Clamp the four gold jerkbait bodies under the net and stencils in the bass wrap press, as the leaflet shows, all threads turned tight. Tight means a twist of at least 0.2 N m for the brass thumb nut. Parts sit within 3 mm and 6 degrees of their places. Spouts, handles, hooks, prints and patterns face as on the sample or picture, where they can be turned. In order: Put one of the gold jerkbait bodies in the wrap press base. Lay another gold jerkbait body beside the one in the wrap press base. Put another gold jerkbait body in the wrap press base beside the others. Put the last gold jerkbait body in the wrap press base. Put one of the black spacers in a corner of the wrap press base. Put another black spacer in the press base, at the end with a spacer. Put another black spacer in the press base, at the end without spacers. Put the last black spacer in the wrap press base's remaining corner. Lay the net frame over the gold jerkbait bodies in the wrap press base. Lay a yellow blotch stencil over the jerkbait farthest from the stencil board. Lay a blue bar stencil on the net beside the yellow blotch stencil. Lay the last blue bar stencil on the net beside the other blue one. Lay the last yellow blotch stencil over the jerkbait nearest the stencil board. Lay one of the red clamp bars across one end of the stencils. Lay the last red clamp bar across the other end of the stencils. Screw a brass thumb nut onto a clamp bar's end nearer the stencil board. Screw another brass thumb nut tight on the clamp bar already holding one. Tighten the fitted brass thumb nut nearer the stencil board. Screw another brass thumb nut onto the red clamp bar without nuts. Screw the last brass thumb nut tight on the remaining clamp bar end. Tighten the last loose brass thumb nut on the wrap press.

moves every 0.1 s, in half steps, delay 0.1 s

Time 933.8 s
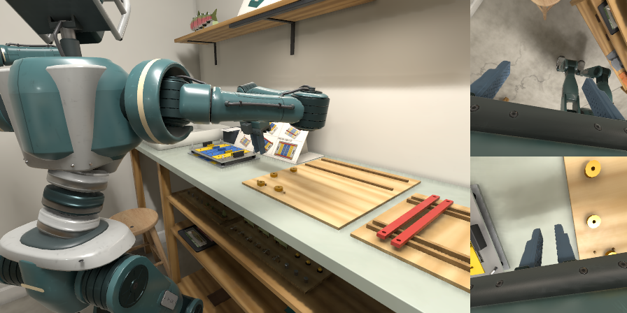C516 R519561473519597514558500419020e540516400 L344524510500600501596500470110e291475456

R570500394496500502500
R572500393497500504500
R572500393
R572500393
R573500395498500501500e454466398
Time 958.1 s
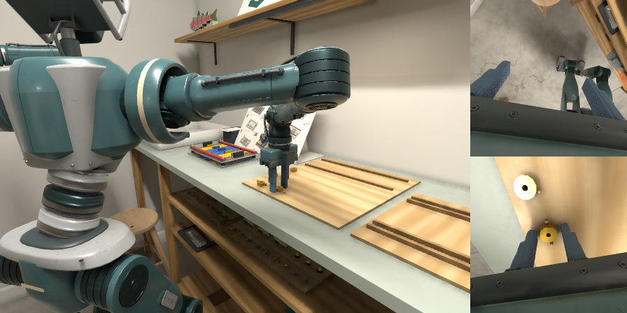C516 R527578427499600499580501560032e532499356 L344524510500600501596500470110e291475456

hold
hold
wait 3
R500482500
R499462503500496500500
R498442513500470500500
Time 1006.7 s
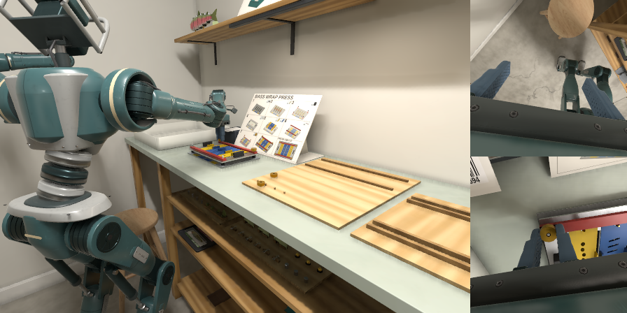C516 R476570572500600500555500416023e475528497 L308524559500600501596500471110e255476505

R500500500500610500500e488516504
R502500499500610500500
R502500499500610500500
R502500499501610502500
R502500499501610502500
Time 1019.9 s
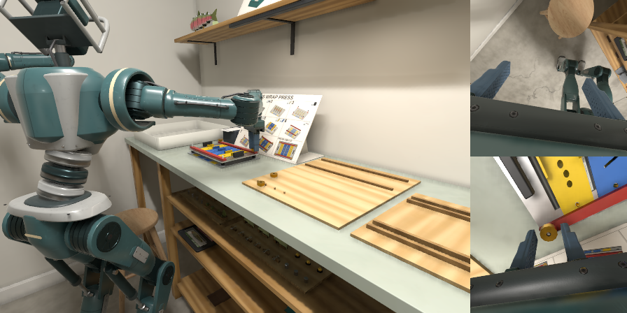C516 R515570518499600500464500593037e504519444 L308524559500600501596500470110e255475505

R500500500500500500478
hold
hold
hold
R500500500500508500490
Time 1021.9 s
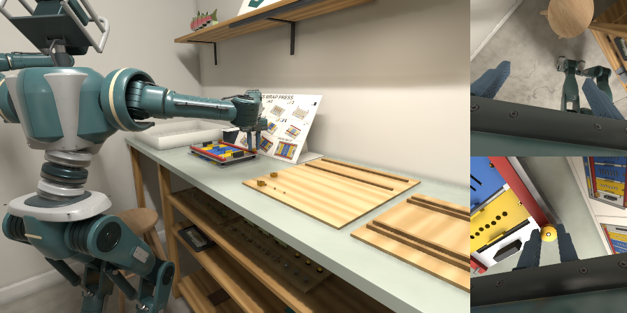C516 R515570518500600500596500527024e504520444 L308524559500600501596500471110e255475505

R501500502501538502500
R500500500500536500500
R500500500500536500500
R500500500500538500500
R500500500500538500500e501496502
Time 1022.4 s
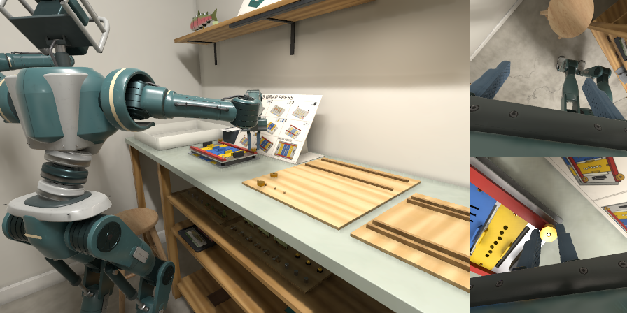C516 R515570518499600500600501494024e504521444 L308524559500600501596500471110e255475505

R500502500500536500500
R500502500500536500500
R500500500500534500500
R500500500500540500500
R500500500500566500500
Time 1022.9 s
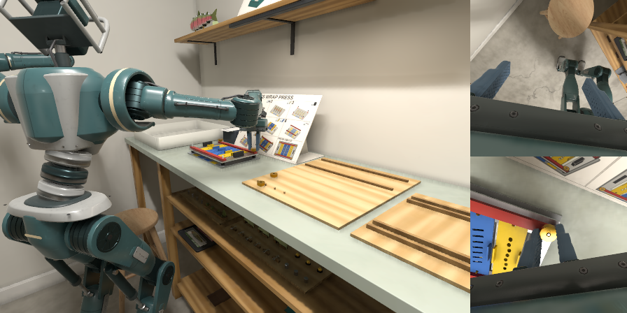C516 R515570518499600500592501461023e504520444 L308524559500600501596500471110e255476505

R500500500500588500500
R500500500500574500500
R500500500500546500500
R500500500500530500500
R500500500500526500500
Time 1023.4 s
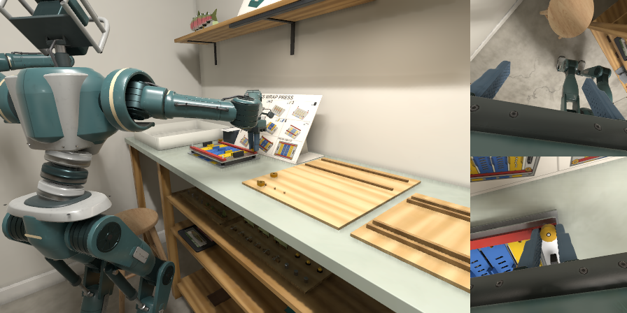C516 R515570518500600500558500419023e504521444 L308524559500600501596500471110e255475505

R500500500500526500500
R500500500500526500500
R500500500500498500500
hold
hold
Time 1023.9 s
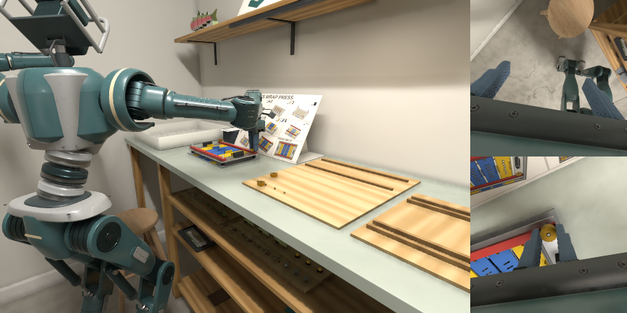C516 R515570518500600500548500412023e504521444 L308524559500600501596500470110e255475505

hold
hold
R500500500500514500500
R500500500500528500500
R500500500500526500500
hold
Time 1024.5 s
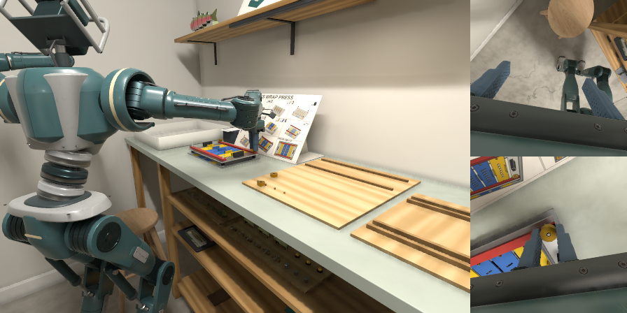C516 R515570518500600500539500408023e504521444 L308524559500600501596500470110e255475505

hold
R500500500500502500510
hold
hold
hold
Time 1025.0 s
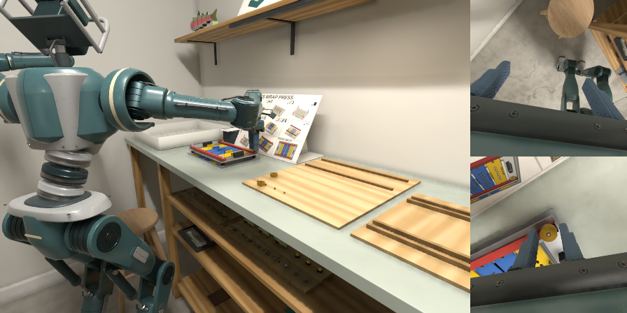C516 R515570518500600500536500407033e504521444 L308524559500600501596500470110e255475505

R500498500
R500484500
R500466496
R499452469500492500500
R499448435500482500506
R500464402500480500500
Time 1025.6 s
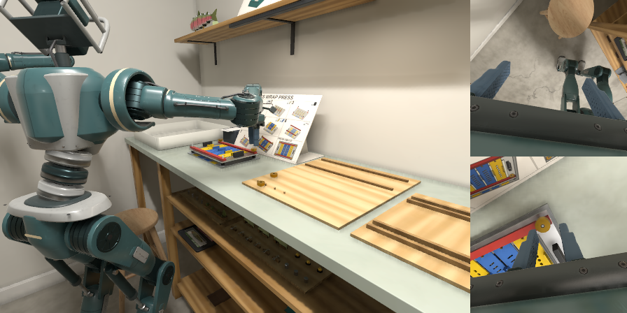C516 R515562514500600500540500408033e504519442 L308524559500600501596500471110e255475505

R500484382500482500500
R501496375498482501500
R500498373499482503500
R500500373499482503500e449426389
R501500372500482500500e438438393
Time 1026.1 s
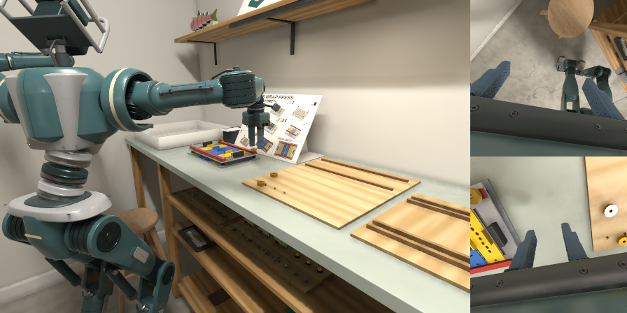C516 R515559482499600500555500417039e499503412 L308524559500600501596500471110e255476505

R501500372500480500500e430444404
R500502373498480501500e424450414
R500512377498480501500e426466426
R500526386498480501500
R502546415500482500500
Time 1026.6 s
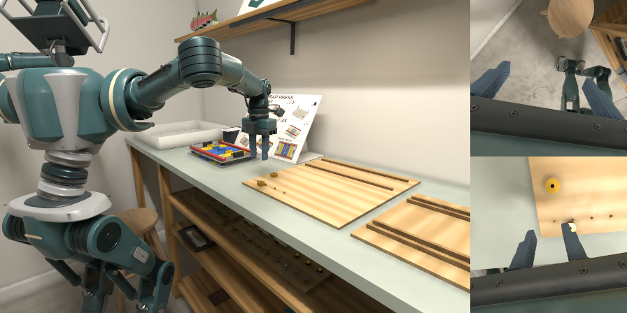C516 R515561449499600500569501428039e480489387 L308524559500600501596500470110e255476505

R501560447500484500500
R499550478498488501500
R501532493498494501500
R502516499
hold
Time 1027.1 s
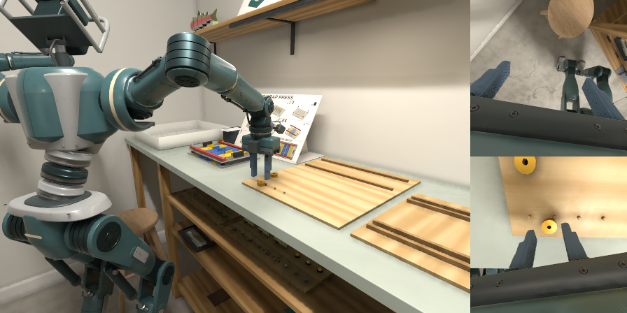C516 R515572439498600500577501436039e475488382 L308524559500600501596500471110e255475505

R500500500
hold
R500502500
R500510500499498498500
R501520502
R500522500
R500520500
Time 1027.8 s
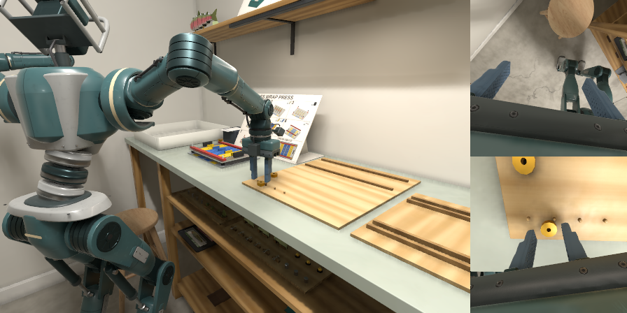C516 R515575439499600499577500436039e476488383 L308524559500600501596500470110e255475505

R500512500
hold
hold
R500500500502500499476
hold
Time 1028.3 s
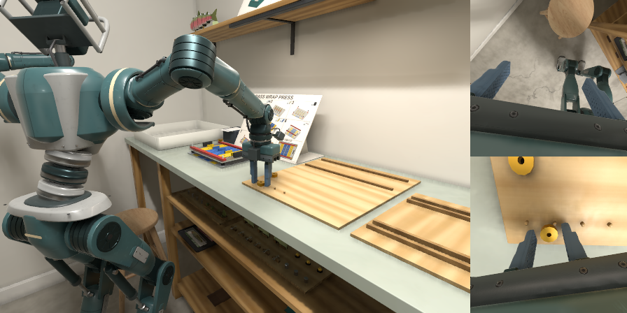C516 R515578439499600499577500436039e477489383 L308524559500600501596500471110e255475505

R500500500500500500500
hold
hold
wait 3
R499484503e494504494
R499468503500494500500
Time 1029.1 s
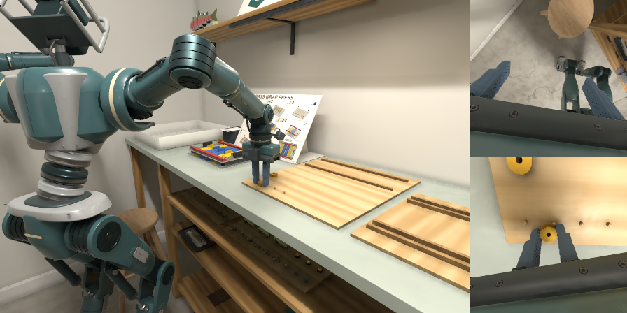C516 R515578439500600499577500436024e477489383 L308524559500600501596500470110e255475505

R498456501500468500500
R497456504500438500500
R493458513500416500500e492502493
R487462523498406501500e500510496
R480468531498402501500e508512502
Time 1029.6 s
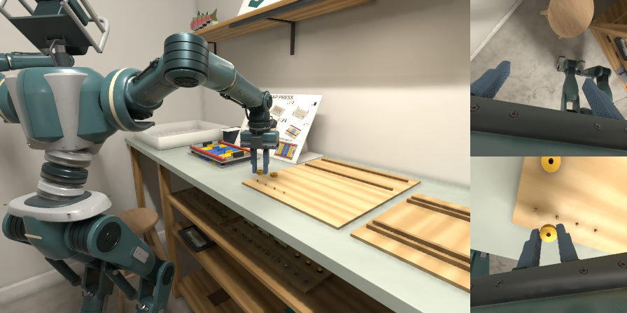C516 R514567441500600500596500471024e474488381 L308524559500600501596500471110e255476505

R476474540500402500500e514510509
R471482552500402500500e522512515
R467490561500402500500e530514522
R463496563500402500500e535520527
R463498563500402500500
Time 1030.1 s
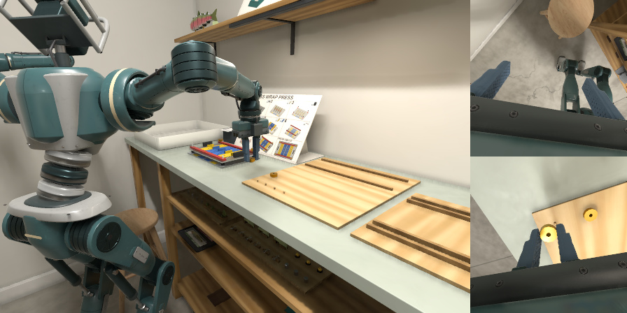C516 R507561452500600500582500558024e478492384 L308524559500600501596500470110e255476505

R463500563500402500500
R463502563500402500500
R463502563500402500500
R465500562500402500500
R463500563500402500500e540532558
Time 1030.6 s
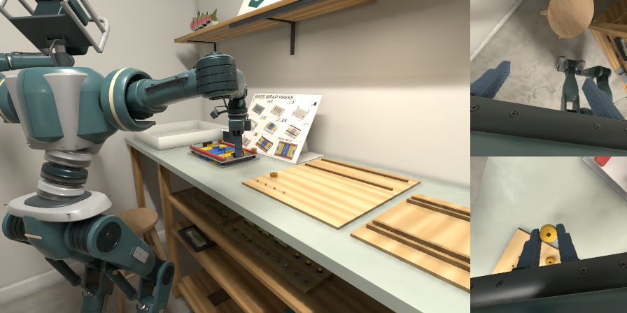C516 R497561469500600500504500600024e489497394 L308524559500600501596500470110e255475505

R462500564501402502500e539536563
R458502570500404500500
R458504573500404500500
R463508566498404501500
R472512549500408500500
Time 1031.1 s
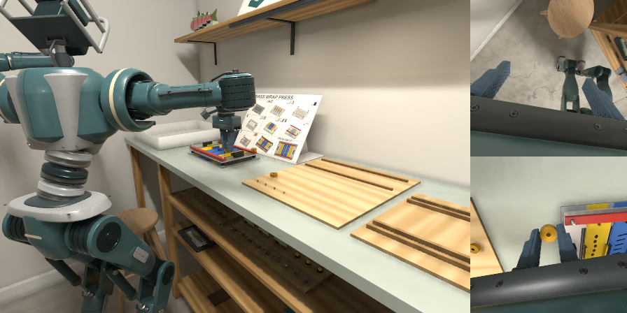C516 R487561487499600500424499565024e500506412 L308524559500600501596500471110e255476505

R482514530500422500500
R491512516500436500500
R497512506500456500500
R499510503500476500500
R500506500500490500500
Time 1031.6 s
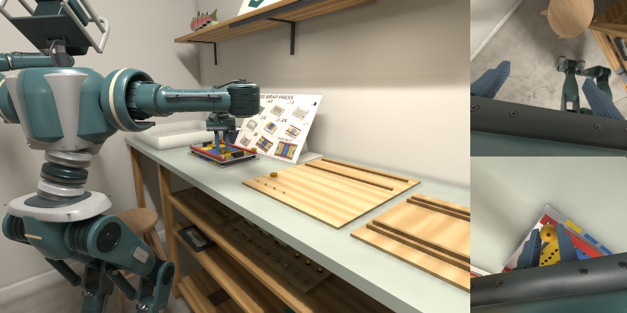C516 R482565495499600499400499505024e503510422 L308524559500600501596500470110e255476505

hold
hold
hold
R500502500
R500506500
R502510499
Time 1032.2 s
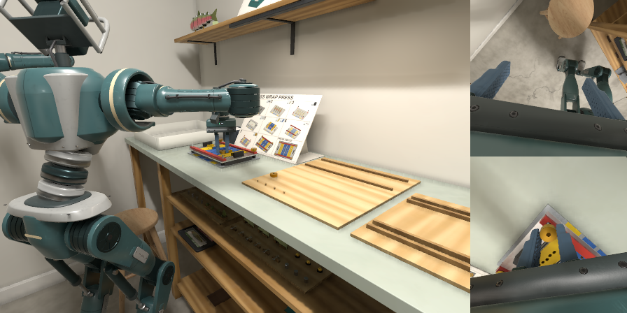C516 R482566495499600499400499500024e503510422 L308524559500600501596500471110e255476505

R502510499
R500510500
R500514500
R500514500
R500510500
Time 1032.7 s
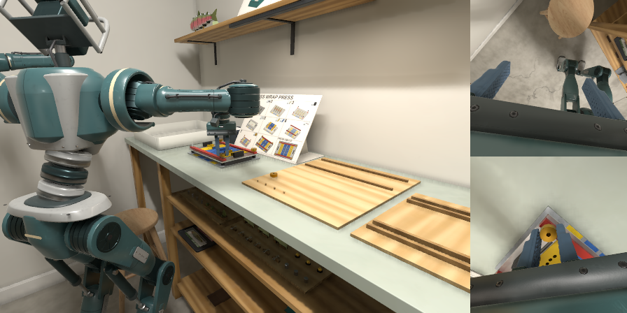C516 R482569495499600499400499500024e503510422 L308524559500600501596500470110e255476505

R500506500
hold
hold
R500504500500546500500
R500504500499590498500
R500504500499610498500
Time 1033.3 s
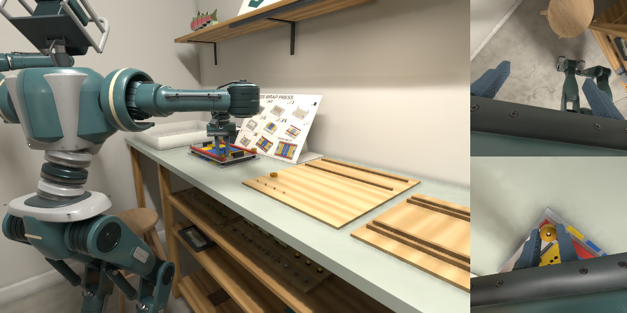C516 R482569495499600499401499513024e503510422 L308524559500600501596500470110e255476505

R500504500500612500500
R500504500500612500500
R500504500500612500500
R500504500500612500500
R498504501500612500500
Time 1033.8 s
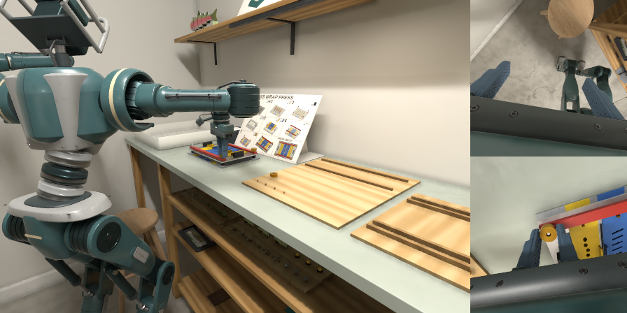C516 R482569495499600499458500591024e503510422 L308524559500600501596500470110e255476505

R499504503500612500500
R499504503500612500500
R499504503500612500500
R499504503500612500500
R499504503500612500500
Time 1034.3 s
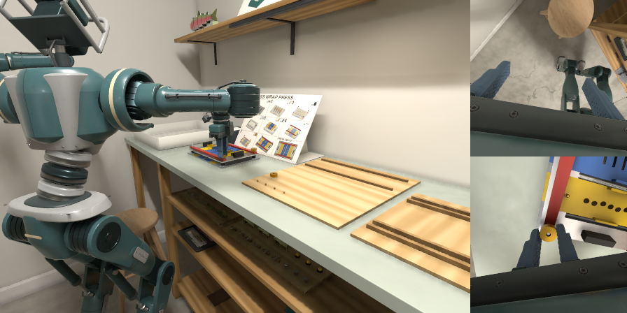C516 R482570494499600499555501584024e503511422 L308524559500600501596500470110e255476505

R499504503500612500500
R499504503500610500500
R499504503500610500500
R499504503500612500500
R501504502500612500500
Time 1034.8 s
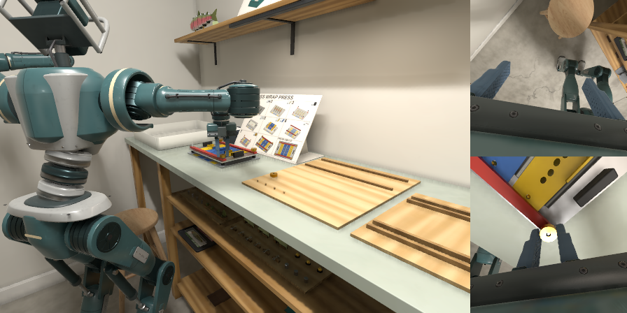C516 R482570494499600499600501498024e503511422 L308524559500600501596500470110e255476505

R501504502500612500500
R501504502500612500500
R501504502500612500500
R501504502500612500500
R501504502499612498500
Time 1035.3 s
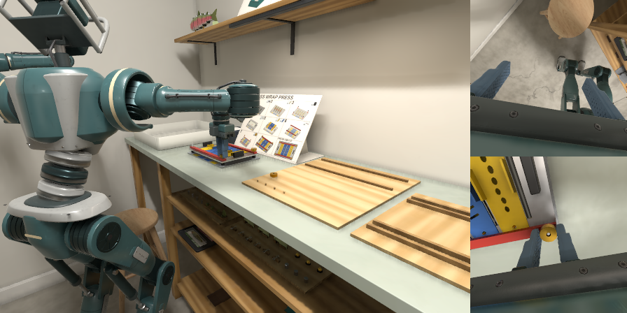C516 R482570494499600499551500414024e503511422 L308524559500600501596500471110e255476505

R501504502499612498500
R501504502500612500500
R501504502500612500500
R501504502500612500500
R501504502500606500500
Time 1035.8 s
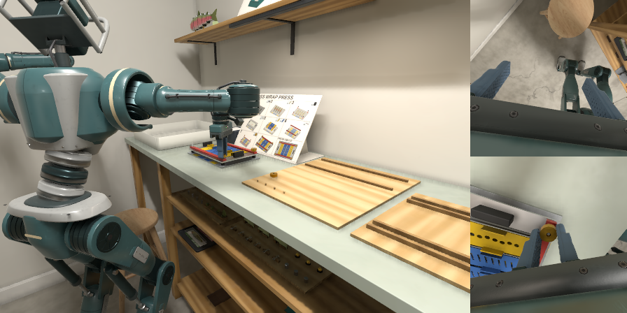C516 R482570495499600499453499412024e503511422 L308524559500600501596500471110e255476505

R501504502500568500500
hold
hold
hold
R500500500
hold
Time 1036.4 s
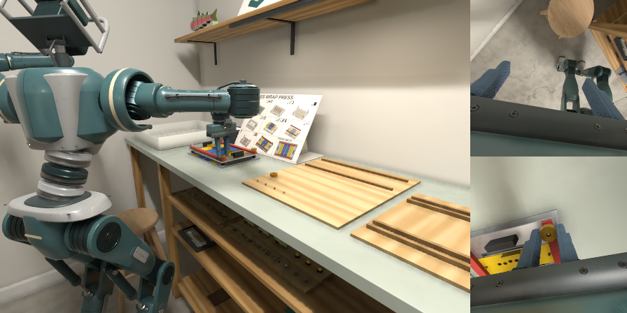C516 R482570495499600499417499445024e503511422 L308524559500600501596500470110e255476505

hold
hold
R501502502500456500510
R501504502500410500508
R500504500498390501500
